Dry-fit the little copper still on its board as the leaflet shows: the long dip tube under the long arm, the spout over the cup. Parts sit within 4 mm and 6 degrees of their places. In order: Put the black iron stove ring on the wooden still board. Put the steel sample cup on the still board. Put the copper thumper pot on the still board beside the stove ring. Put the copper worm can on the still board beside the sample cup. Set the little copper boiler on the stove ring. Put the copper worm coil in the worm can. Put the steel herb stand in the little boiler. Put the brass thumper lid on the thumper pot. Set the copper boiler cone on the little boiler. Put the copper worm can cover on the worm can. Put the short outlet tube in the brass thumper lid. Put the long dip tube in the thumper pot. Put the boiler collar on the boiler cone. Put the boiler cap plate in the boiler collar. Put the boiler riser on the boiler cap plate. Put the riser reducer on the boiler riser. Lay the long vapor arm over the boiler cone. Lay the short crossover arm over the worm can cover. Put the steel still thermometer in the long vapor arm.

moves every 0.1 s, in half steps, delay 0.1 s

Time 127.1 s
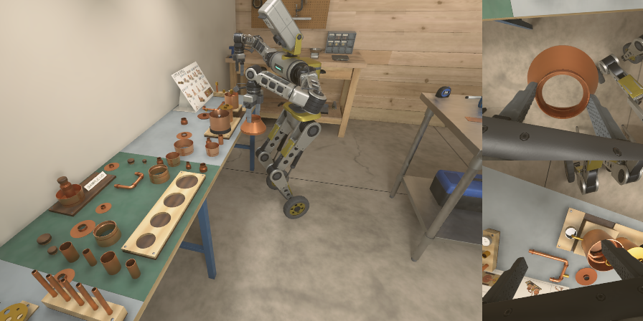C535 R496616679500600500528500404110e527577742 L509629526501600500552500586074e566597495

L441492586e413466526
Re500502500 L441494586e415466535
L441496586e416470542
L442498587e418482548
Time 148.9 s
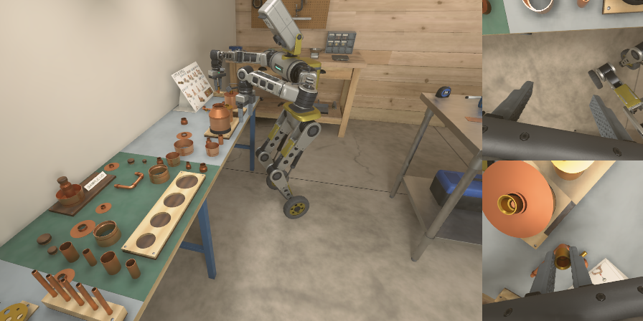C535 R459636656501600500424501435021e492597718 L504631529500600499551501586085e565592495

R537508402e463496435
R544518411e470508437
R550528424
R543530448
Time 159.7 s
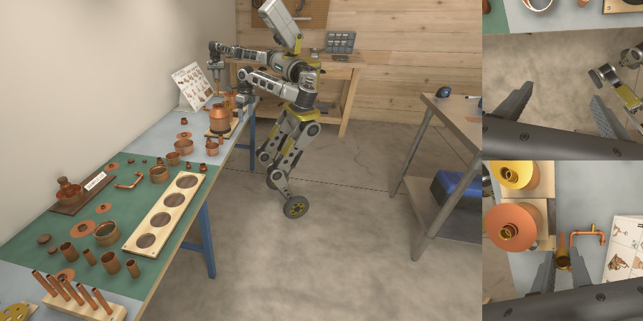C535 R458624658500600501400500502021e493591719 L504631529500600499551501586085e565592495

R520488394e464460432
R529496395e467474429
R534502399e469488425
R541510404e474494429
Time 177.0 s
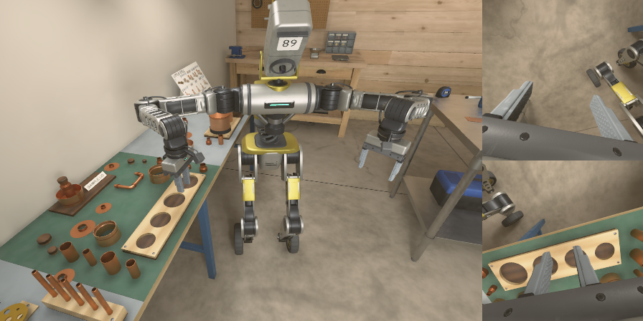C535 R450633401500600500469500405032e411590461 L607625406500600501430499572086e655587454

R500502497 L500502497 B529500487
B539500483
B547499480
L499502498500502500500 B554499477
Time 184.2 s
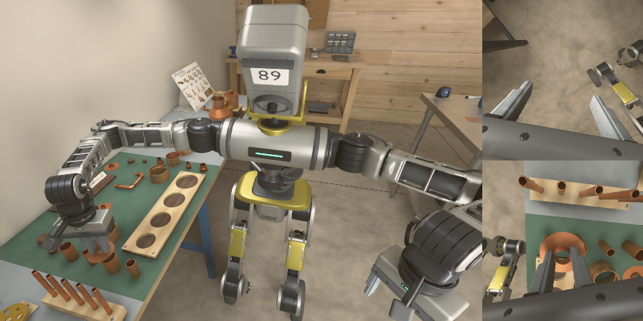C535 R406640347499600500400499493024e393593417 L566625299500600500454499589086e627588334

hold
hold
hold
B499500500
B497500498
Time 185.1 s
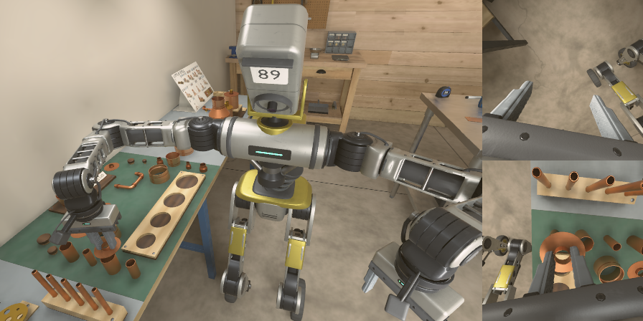C535 R408640351500600500400500494024e394593421 L565625302500600501455499589086e626588336

B471501483
B466501480
R500498503 B462501477
B458501474
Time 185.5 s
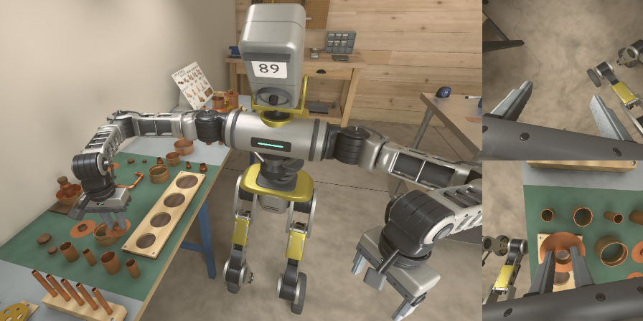C535 R409640372500600500400500500024e399593446 L563625313500600501460499592086e626588345

B454501471
B450501469
L498500501 B446502467
B442502465
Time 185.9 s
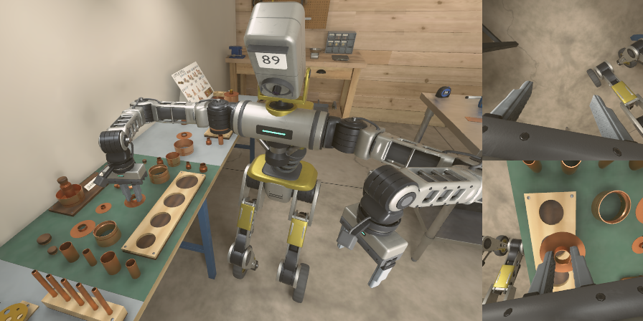C535 R411640403500600500400500509024e410593479 L560625330500600501469499595086e625588356

B439502463
B437502461
B435502460
B432503458
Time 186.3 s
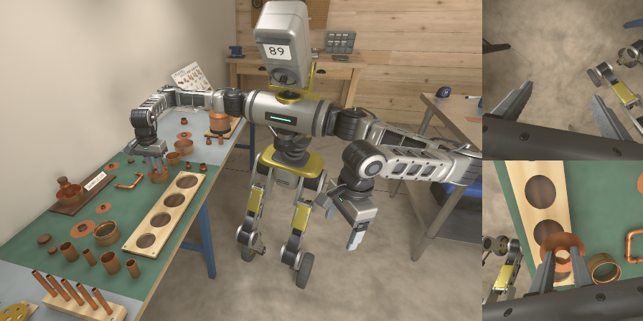C535 R418640437500600500402500519024e422593509 L558625350500600501479499598086e626588367

B430503457
R501498502 B428503456
B428503456
B427503456
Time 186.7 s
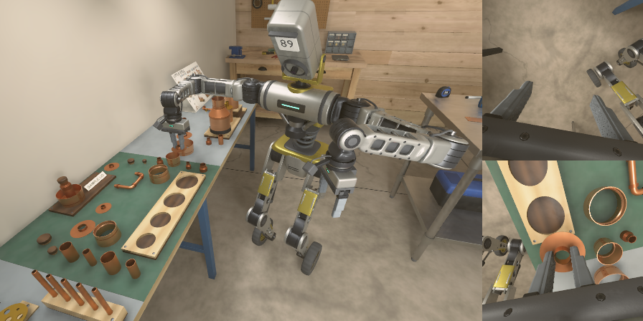C535 R432640480500600500405500532024e445593551 L559625375500600501492499600086e629588384

B427503455
B427503455
B427503455
B428503456
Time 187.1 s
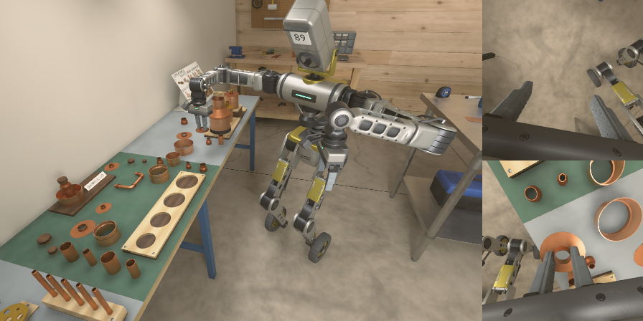C535 R455640528500600500411500546024e484593600 L565625405500600500507500600086e636588404

B430503457
B431503458
L499500498 B433502459
B435502460
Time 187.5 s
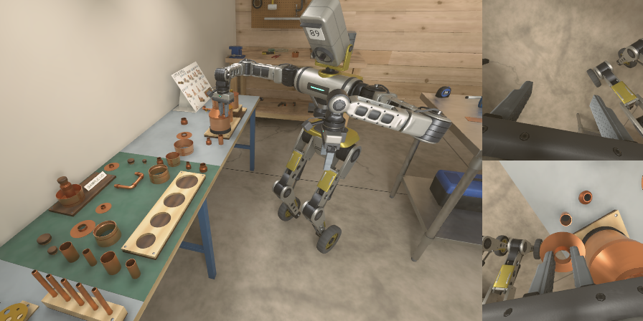C535 R481640565500600500418500557024e518593633 L573625429500600500520499598086e643588419

B438502462
B441502464
B445502466
B448502468
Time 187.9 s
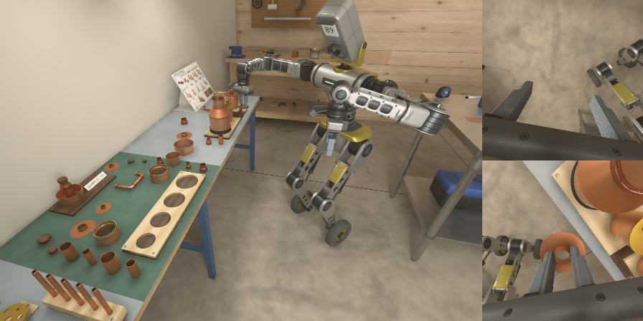C535 R507640595500600500425500566024e551593657 L583625449500600500532500595086e651587430

B452501471
L502500499 B456501473
R499500498 B461501476
B465501478
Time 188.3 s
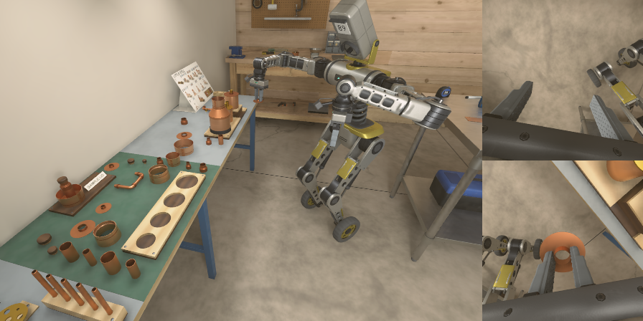C535 R527640614500600500431500572024e572593670 L591625462500600500539500592086e657587437

B470500481
R499500498 B474500485
B480500488
B485500491
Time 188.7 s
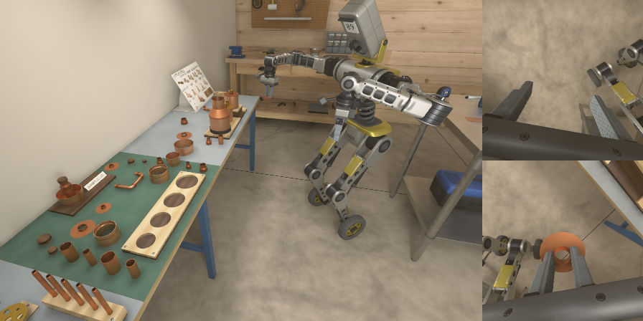C535 R543640626500600500435500576024e591593680 L598624471500600500544500590086e662587442

B490500494
B495500497
B503500495
B513500488
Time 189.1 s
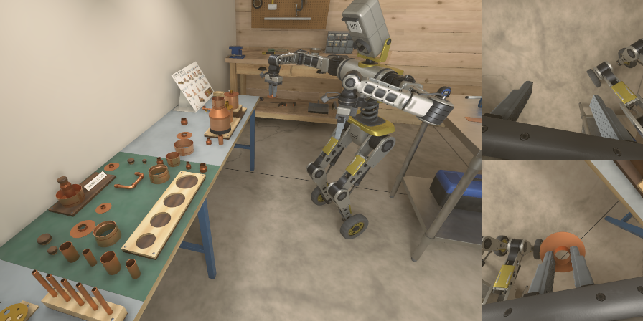C535 R549639630500600500437500577024e597593683 L601624474500600500546500589086e664587444

L499502498 B523500477
R498502501 L497502500 B534499467
B543498458
R498502501 B551498450
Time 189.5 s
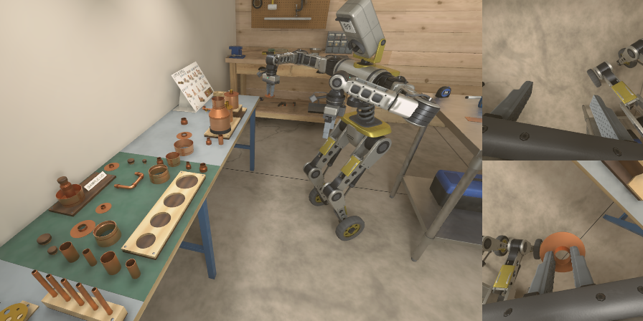C535 R544639635500600500442499581024e596593684 L586625475500600500552500586086e647588442

B557497443
L498500501 B562496438
B565496435
B566496435
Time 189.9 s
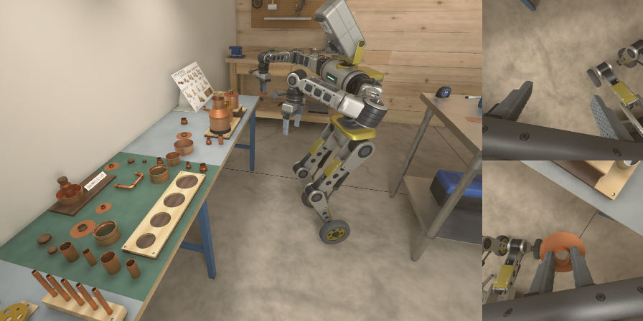C535 R532639649500600500456500590024e592593689 L546625485500600501565499576086e601588441

R501500502 B564496436
R501500502 B561496439
B557497444
B550498450
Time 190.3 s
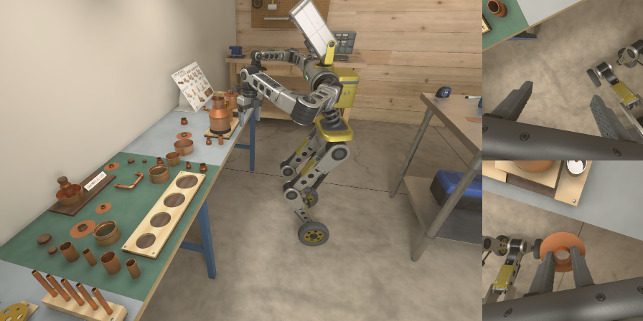C535 R521640670500600500477500597024e588593697 L499625507501600500580499560086e537587454

B542498458
R502498499 B533499467
B523500477
L502500496 B512500488
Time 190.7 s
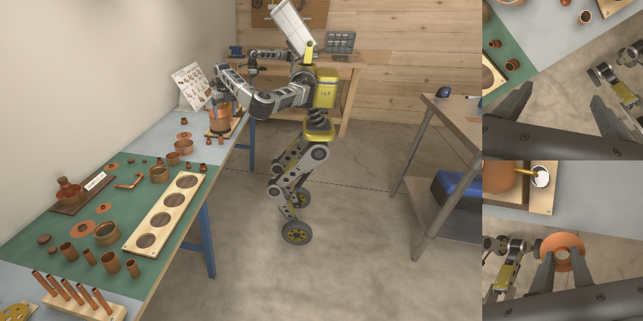C535 R517640682500600500489500599024e587593700 L475625523501600500587499549086e510587464

R500498497
hold
hold
hold
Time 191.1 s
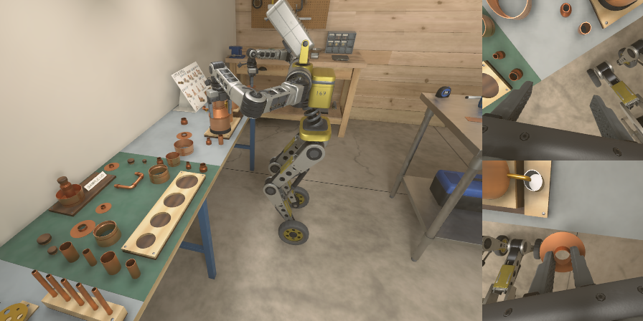C535 R517640683500600500490500600024e586593700 L473625524500600500588500548086e509588465

hold
R486492473
R471482441
R458476418
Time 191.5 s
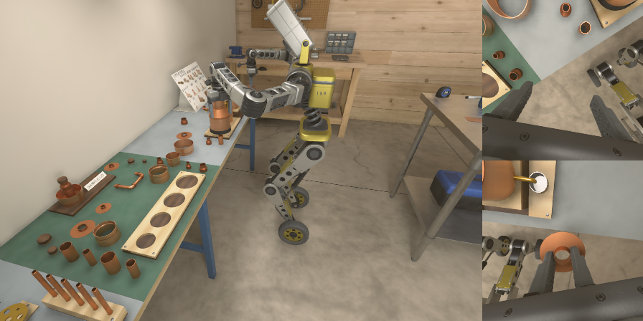C535 R514638679500600500490500600024e584593700 L473625524500600500588500548086e510588464

R452474408
R449472405
R449470405
R451468406e407484464
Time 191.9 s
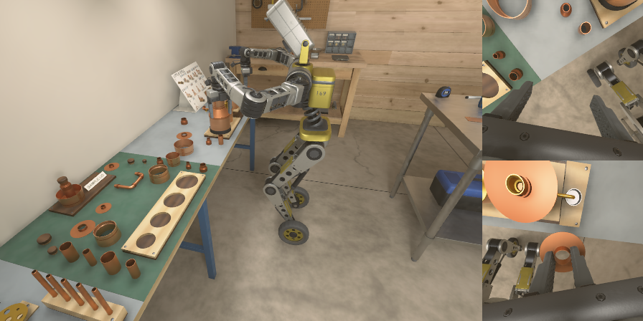C535 R504633659500600501490499599024e567592697 L473625524500600500588500548086e509588464

R449468407e409480457
R449468407e414476451
R448468406e419466444
R448470406e423462436
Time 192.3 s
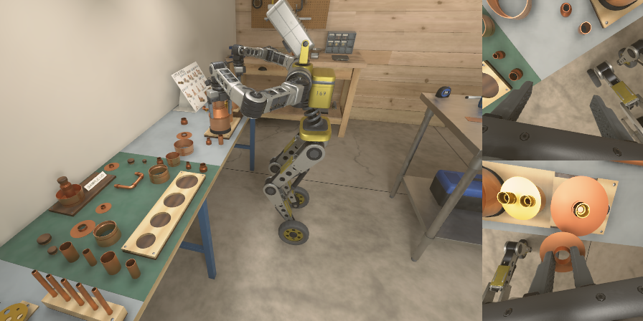C535 R493626638500600501490499600024e546588688 L473625524500600500588500548086e509588464

R448472406e428464429
R445478406
R445482406
R447492404498502501500
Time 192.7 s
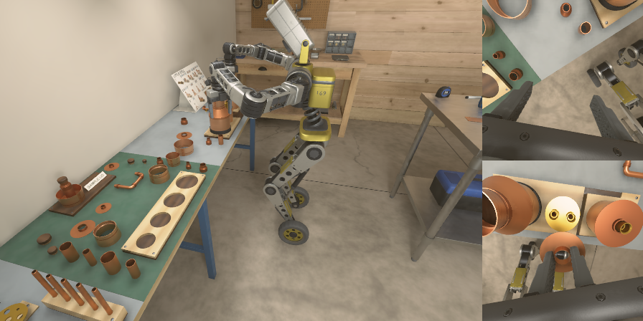C535 R480620615501600501490499600024e527580667 L473625524500600500588500548086e509587464

R445500406
R445510408
R449520413
R460524434
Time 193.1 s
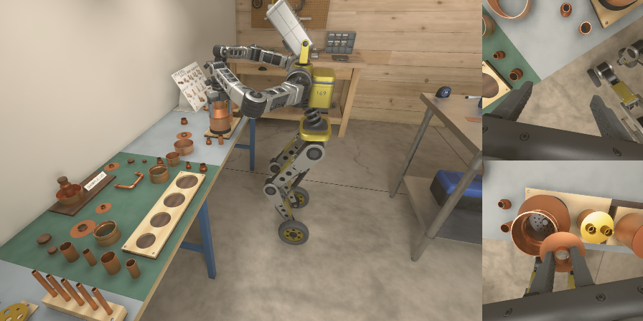C535 R468621594501600500491500600024e517580646 L473625524500600500588500548086e509587464

R473522457
R487514480
hold
hold
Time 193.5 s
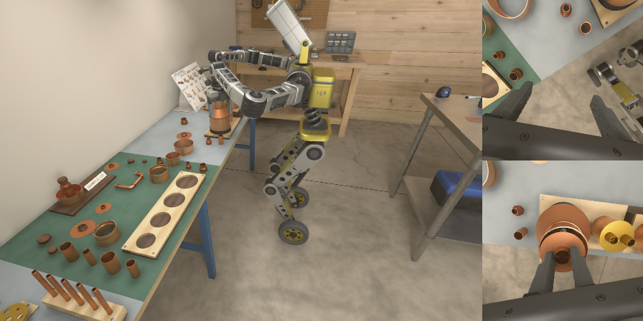C535 R465625588500600500491500600024e515581639 L473625524500600500588500548086e509587464

hold
R500506503
R498514504
R498520504
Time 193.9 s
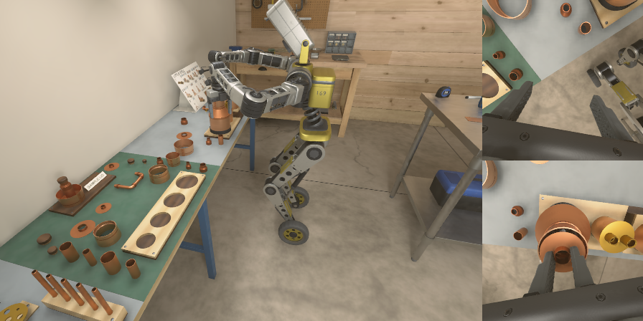C535 R465625589500600500491500600024e515581639 L473625524500600500588499548086e509587464

R501522502
R500526500
R500530500
R500526500
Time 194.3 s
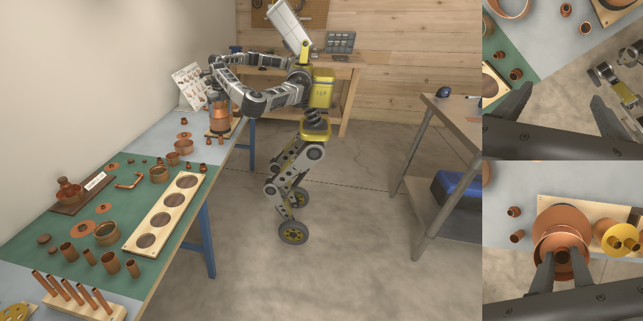C535 R465632589500600500491500600024e515585641 L473625524500600500588499548086e509587464

R500520500
R500512500
hold
hold
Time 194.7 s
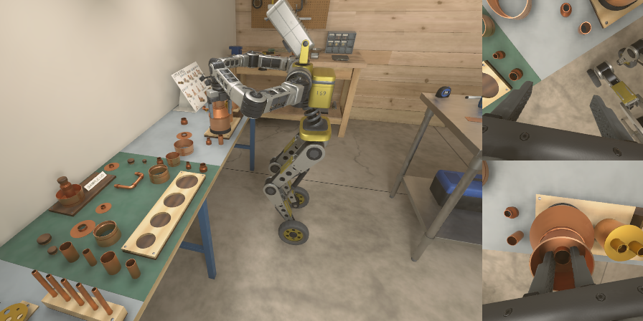C535 R465634589500600500491500600024e515586641 L473625524500600500588500548086e509587464

R500502500500500500510
R500502500500500500507
R500500500
hold
